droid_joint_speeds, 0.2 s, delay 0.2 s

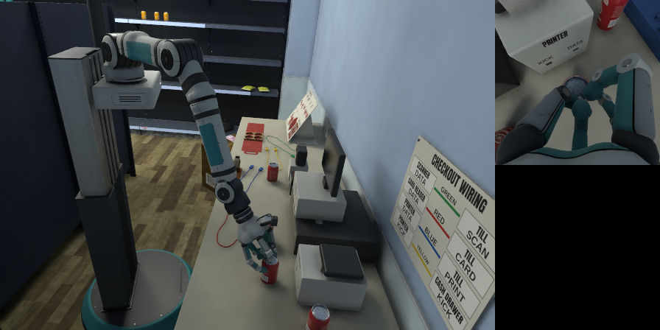R joints 53 80 75 158 16 -22, 520 -562 82, 47 -45 -76, -85 0 -52, 33, tips 0 21 112, 25 -8 108, 20 24 148, 15 -15 85, -32 -12 149. Torso joints 981. Base. Camera 306 -1207 760, 17 87 -46, 98 -16 5

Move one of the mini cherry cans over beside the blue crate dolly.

[0.08, -0.22, 0.17, -0.36, -0.03, 0.30, 0.79, 0.000, 0.000, 0.000, 0.000, 0.000, 0.000, 0.000, 0.000, 0.000, 0.000, 0.000, 0.000, 0.000, 0.000, 0.000, -0.001, 0.000, 0.000, 0.00]
